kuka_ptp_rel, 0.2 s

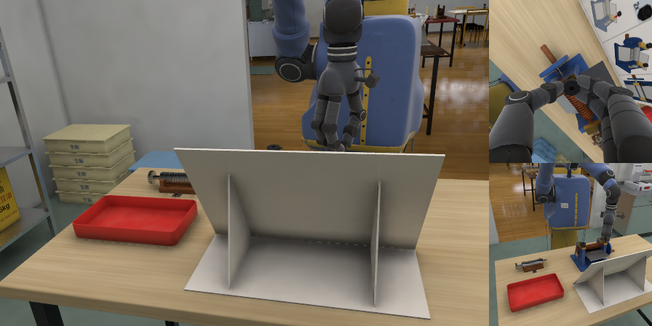R joints 149 -6 -145 97 -22 52 -138, 738 108 183, 1 1 -100, 90 -44 0, 20, tips 0 -23 176, 15 20 178, -15 20 178. Torso joints 449. Camera 1589 312 492, -82 -43 -38, -44 89 -7

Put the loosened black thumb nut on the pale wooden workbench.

PTP_REL {A1 -0.52, A2 1.44, A3 2.27, A4 -0.36, A5 -4.13, A6 0.24, A7 1.78}
GRIP(5.4)
